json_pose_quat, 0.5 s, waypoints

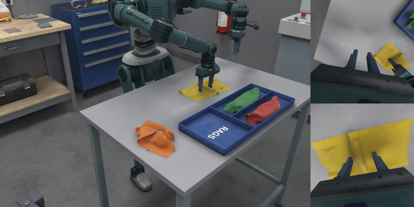R 401 18 14, -1 0 -100, -13 -99 0, 58. L 406 260 152, 1 -1 -100, 34 -94 1, 28. Base. Camera 1201 -1049 665, -65 58 -49, 67 74 -2
{"right": {"position": [0.401, 0.018, 0.014], "rotation": [0.001, 0.998, -0.066, -0.006], "gripper": 0.058}, "left": {"position": [0.406, 0.260, 0.152], "rotation": [0.004, 0.985, 0.172, 0.006], "gripper": 0.028}, "base": [0.000, 0.000, 0.000]}

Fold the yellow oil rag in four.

{"right": {"position": [0.400, 0.018, 0.010], "rotation": [0.002, 0.998, -0.065, -0.010], "gripper": 0.043}, "left": {"position": [0.407, 0.260, 0.152]}}
